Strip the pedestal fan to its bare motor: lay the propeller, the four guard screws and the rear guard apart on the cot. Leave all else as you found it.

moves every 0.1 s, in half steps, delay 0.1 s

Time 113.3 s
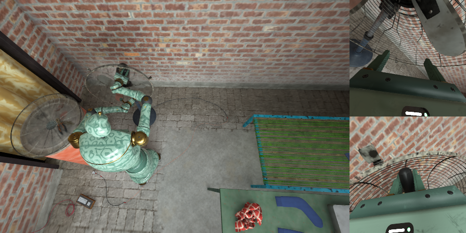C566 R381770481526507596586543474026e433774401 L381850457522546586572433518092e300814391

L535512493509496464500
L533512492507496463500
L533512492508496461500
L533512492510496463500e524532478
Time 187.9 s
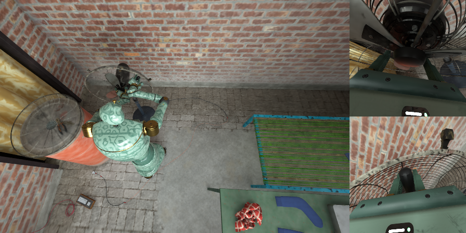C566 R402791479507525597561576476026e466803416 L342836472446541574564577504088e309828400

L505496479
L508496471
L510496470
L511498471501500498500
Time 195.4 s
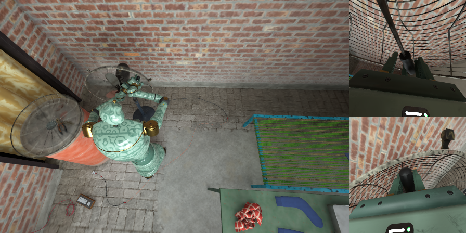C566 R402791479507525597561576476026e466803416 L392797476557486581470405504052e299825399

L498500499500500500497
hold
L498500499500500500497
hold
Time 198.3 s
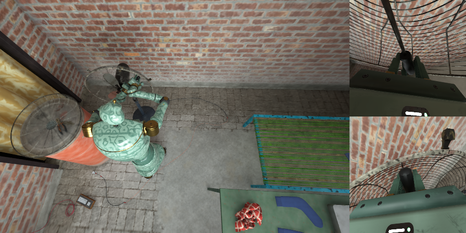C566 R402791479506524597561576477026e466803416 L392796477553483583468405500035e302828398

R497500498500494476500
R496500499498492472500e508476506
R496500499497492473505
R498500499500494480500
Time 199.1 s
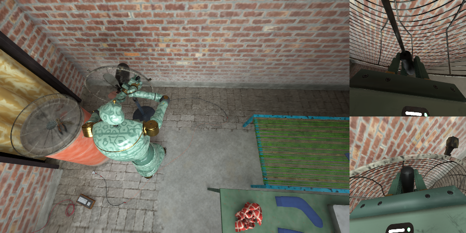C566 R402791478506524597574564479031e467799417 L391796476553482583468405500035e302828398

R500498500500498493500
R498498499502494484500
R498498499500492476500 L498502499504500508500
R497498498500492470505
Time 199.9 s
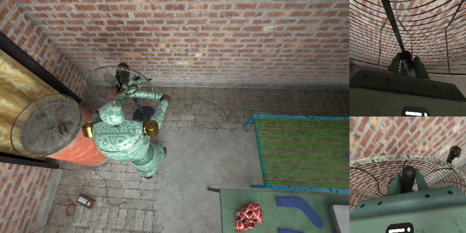C566 R402791478505523597585550484036e469796417 L392796476553481583468405499035e303829397

R498498499501498491500
hold
R498498499
hold
hold
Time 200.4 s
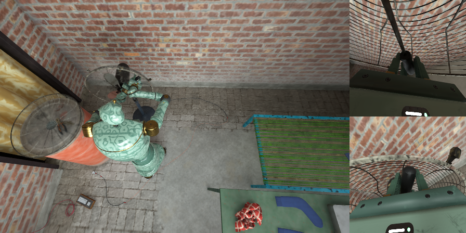C566 R402791478505523597586549484036e469796417 L392796476553481583468405499035e303829397

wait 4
R497498498499496484500
R497498498499494474500 L497502500503500510500
R498498499500492470500
R498500499500492470505
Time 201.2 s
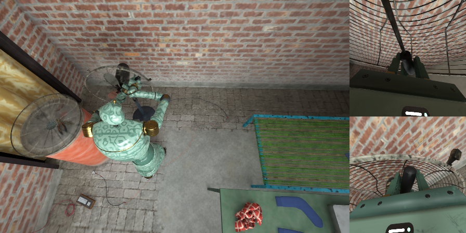C566 R401791478505523597589543486039e469794417 L391796476552480583467406498035e303829397

R498500499500494476500 L497504500503500512500
R497500498500496480505
R498500499499496484500 L497504500
R498500499501496488505
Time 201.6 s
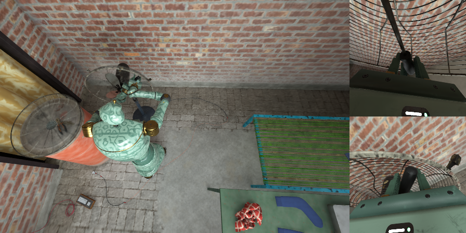C566 R402791478505523597592536487042e469793417 L391796476552480583467406498035e303829397

hold
R498498499499498487500
hold
hold
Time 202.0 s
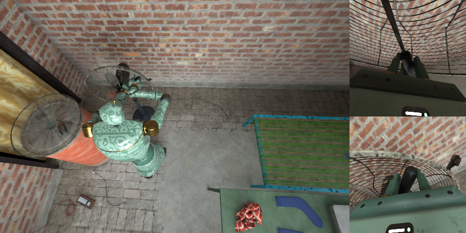C566 R402791478505522597593535488042e470793417 L392796476552480583467405498035e303829397

hold
R496498499505492489490 L497502500509496511500
R496498499511488488500 L496502499515492513500
R494498498514486488500 L496500499518490513500e506506495
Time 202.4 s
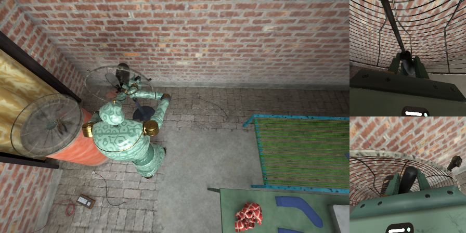C566 R401791478502519598593535492042e471793417 L391796476550477584468405493035e305831396

R494496498515484486500 L494500501519488511500
R494498498515482486500 L494500501519486511500
R494498498513482485500 L496500499519488511500
R492500497509486484500 L496500499515492511500
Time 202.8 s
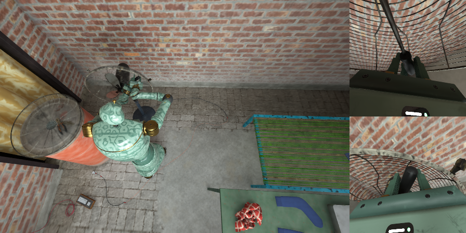C566 R401790478493508599593535504042e476792415 L391796476542468585470407480036e310836392

hold
hold
R498502499
hold
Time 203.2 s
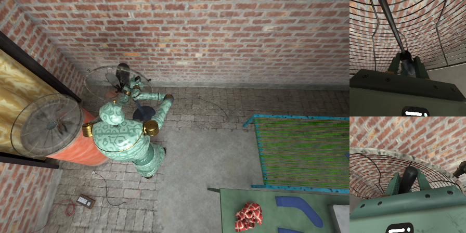C566 R400790478491507599594535506042e477791415 L391796476541466584470407477036e311837391

R498502499499500487500 L499502502497500510500
R500502500494506488500 L499502502492506511500
R500504500488510486500 L499504502486510512500
R501504498487512488500e476500510 L499504502485512511500
R501504498487512488500e476500510 L500506500486512512500
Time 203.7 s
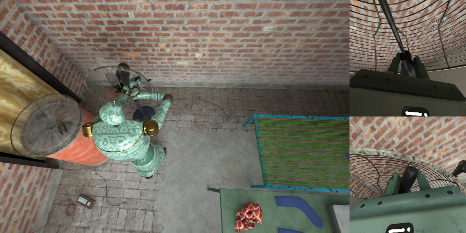C566 R401791478496513599594534499042e474792416 L391796476545471584469406485036e307834393

R503502500485512489500e474500508 L502504501486512512500
R503502500485512489500e474500508 L502504501485512514500
R501502498485512489500e474498508 L500504500485514514500
R501502498485512489500 L500506500486514512500
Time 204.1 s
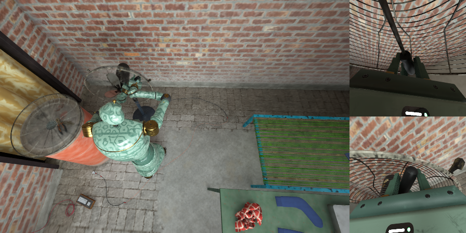C566 R401791478505524597593534487042e468793418 L391796477552480583468405497036e302828397

R501502498485510489500 L500506500486514512500
R501502498488508489500 L498506499488512513500
R501500498493504490500 L498504499
hold
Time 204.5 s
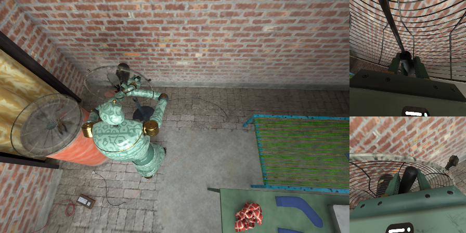C566 R401792478512533594592531477042e464794419 L391797477559488580468406509036e298823399

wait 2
R498498499500498490500
L496502499501502513500
R497498498
hold
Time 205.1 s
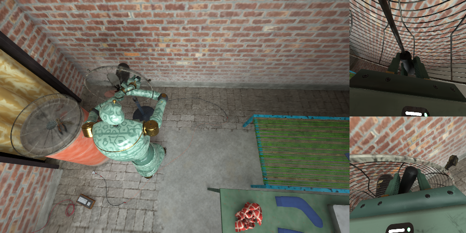C566 R401792478513533594592532476042e463794419 L391797477559488580468406510036e298823400

hold
R500498497499498492500
hold
hold
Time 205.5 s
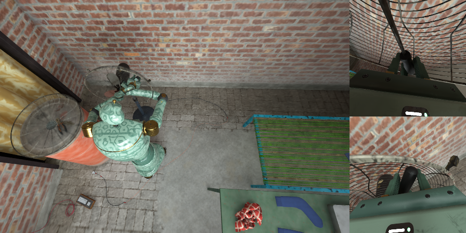C566 R401792478513533594592532476042e463794419 L391797477560489579469406510036e297822400

R498496499505492489500 L497502500509496511500
R496496499513488489500 L497500500515490511500
R497496498514484491500 L498502499516488512500
R497496498514484491500 L498500499516488512500
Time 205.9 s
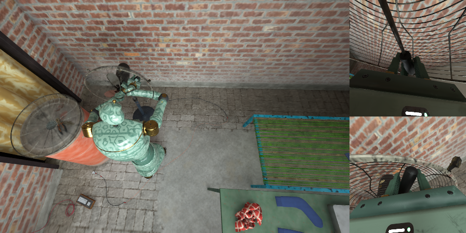C566 R401792479509528595592533481042e466794418 L391797477557485581469405504036e299826398

R497496498514484488500 L498500499517488510500
R497496498514486488500 L498500499516488509500
R497498498508490489500
hold
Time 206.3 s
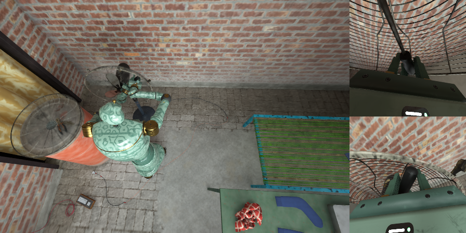C566 R400791479500517599594535494042e471793417 L390796477549475584469405490036e305832394

L498502499500500510500
hold
hold
hold
R501500496494506501500e490504503 L500502497496506509500
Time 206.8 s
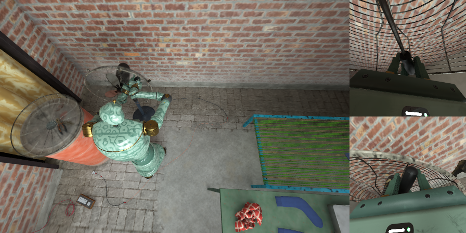C566 R400791479499516599594535495042e472793416 L390796477548474584469406488036e306833394

R502500494492512511500 L501502496491510509500
R502496494492516521500e473522503 L501500496488512506500
R502496494492518524500e470524503 L501500496488512506500
R500498493492518524490 L502500494488512506500
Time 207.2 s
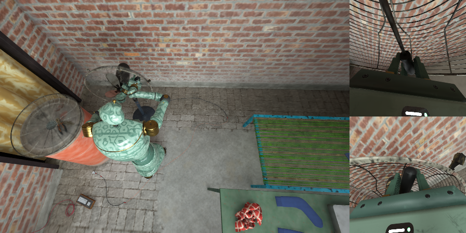C566 R401791478507523597586548483038e467797417 L390796476554480582469405498035e301828397

R500496493494518525490e467526501 L502500494488512503500
R500494493494520525490e463526500 L505500494489512502500
R500496493494520525490 L506500495489512502500
R500496493494520525490e458528497 L507500493489514502500
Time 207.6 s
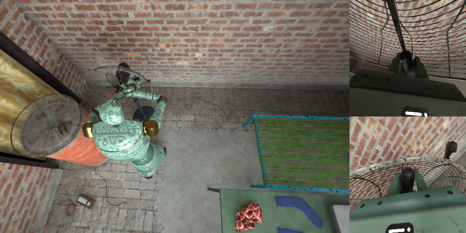C566 R402791477514529595574561470032e462801417 L390796475560486579469405507034e297824398

R500496493495518524490 L507498493489514502500
R499496494498512513490e472516497 L506498495493508502490
R497496498499506504490
R497496498500502500490 L508500496499502504500
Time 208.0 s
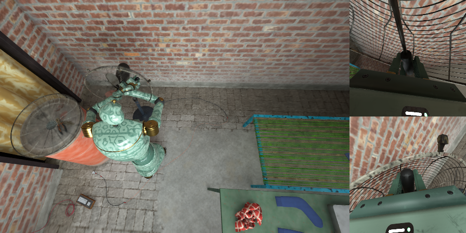C566 R402791476520534592561569461029e455807416 L390796475564490576468406515033e294819400

R497496498500500500490
hold
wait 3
R501494498e503496502 L507502498502502504525
R504490498e506494502 L505502494
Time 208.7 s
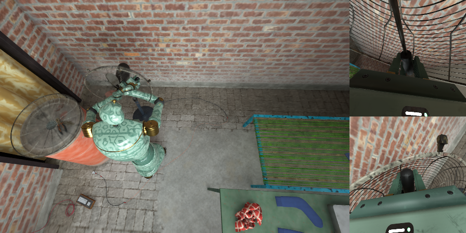C566 R402791476520534592560569461028e454807416 L390795475564490576468406515033e294819400

Re503496502 L486504478
R501494498500500503490 L468504459
R500496497501502506490 L463510453
R501498498501502506490 L468516459
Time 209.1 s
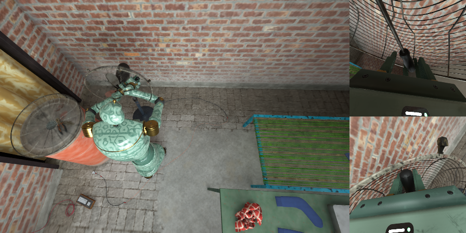C566 R403790476520534592560570461026e454806417 L386797469565491575470406515058e287820395

L483512475
L496504492
R500498500500500503500
hold
